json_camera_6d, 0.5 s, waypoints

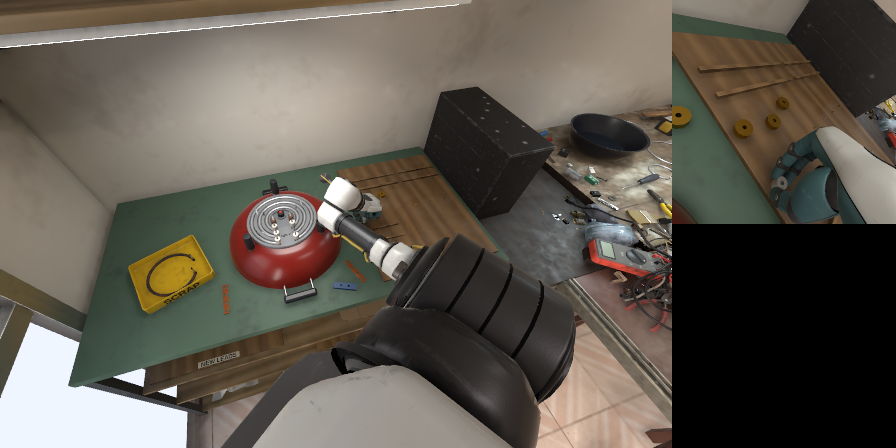R 89 -17 921, 1 63 78, 78 -49 39, 6, tips 15 38 124, 24 59 125, 6 59 125, -10 40 63, -21 39 57. Base. Head -51 51. Camera 732, 0 -63 -78
{"arm": {"position": [0.089, -0.017, 0.921], "rotation": [-0.632, -0.599, 0.492, 0.775, -0.495, 0.393], "gripper": 0.006, "thumb": [0.015, 0.038, 0.124], "index": [0.024, 0.059, 0.125], "middle": [0.006, 0.059, 0.125], "ring": [-0.010, 0.040, 0.063], "little": [-0.021, 0.039, 0.057]}, "base": [0.000, 0.000, 0.000], "head": [-0.890, 0.888]}

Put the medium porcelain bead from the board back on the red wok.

{"arm": {"position": [0.088, -0.022, 0.914], "rotation": [-0.629, -0.607, 0.486, 0.777, -0.491, 0.393], "gripper": 0.000, "thumb": [0.015, 0.043, 0.123], "index": [0.023, 0.055, 0.124], "middle": [0.006, 0.056, 0.124], "ring": [-0.009, 0.041, 0.059], "little": [-0.021, 0.040, 0.054]}, "base": [0.000, 0.000, 0.000], "head": [-0.884, 0.888]}
